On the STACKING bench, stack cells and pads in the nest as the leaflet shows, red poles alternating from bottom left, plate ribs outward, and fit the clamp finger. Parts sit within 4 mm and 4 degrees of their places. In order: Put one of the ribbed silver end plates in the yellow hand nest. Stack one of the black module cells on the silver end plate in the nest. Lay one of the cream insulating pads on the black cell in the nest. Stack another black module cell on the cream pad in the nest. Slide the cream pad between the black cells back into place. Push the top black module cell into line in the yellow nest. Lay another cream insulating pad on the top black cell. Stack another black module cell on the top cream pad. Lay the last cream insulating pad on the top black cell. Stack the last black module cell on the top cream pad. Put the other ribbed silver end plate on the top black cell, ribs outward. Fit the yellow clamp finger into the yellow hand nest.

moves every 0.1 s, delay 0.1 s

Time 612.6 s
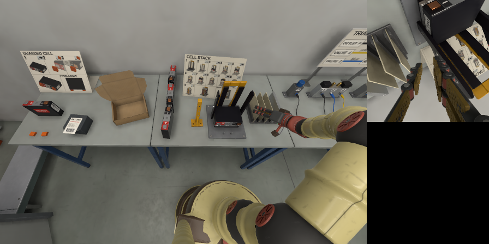C560 R614677375474562574410457505024e582557273

R532490527496497481500
R526498525497497482500
R519504521497497483500
R511509516497497485500
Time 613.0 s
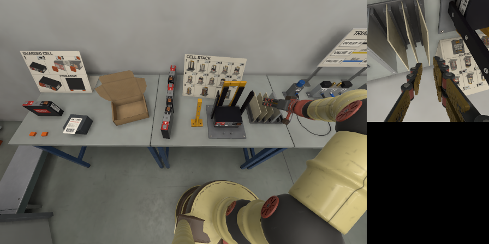C560 R628674387489571570402482502024e583556279

R505510511497498488500
R501508504499499493500
R499502500500500497500
hold
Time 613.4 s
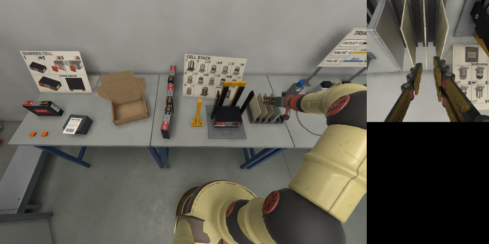C560 R632678392498575566400499499024e583558283

hold
R499508502500501500500
R500518507500503500500
R500524510
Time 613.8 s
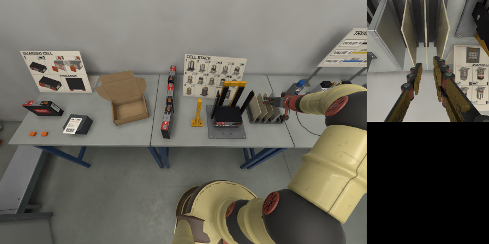C560 R632679393499575567400500499024e584559284

R499523511
R499520510
R499516508500500499477
R499511506
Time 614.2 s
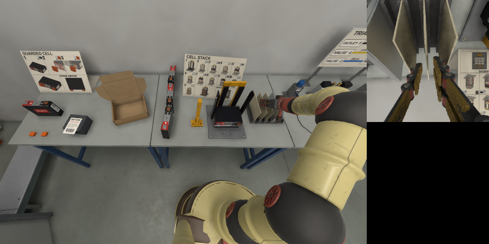C560 R632690397500575566400499501024e586566289

R499506503
R499501501
hold
hold
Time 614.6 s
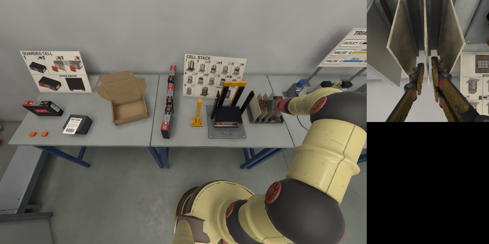C560 R632693399501575566400500501012e587569292

hold
hold
hold
R499488499e498498499
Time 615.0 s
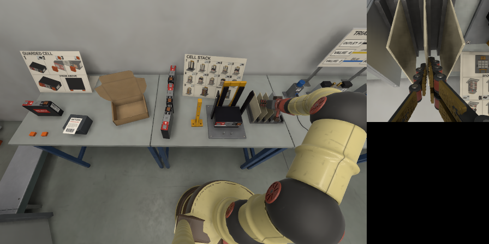C560 R632693399501575566400500501002e587569292

R499475499501500501500e495492494
R501461499503501503500
R504454498505503506500
R507450498508505509500
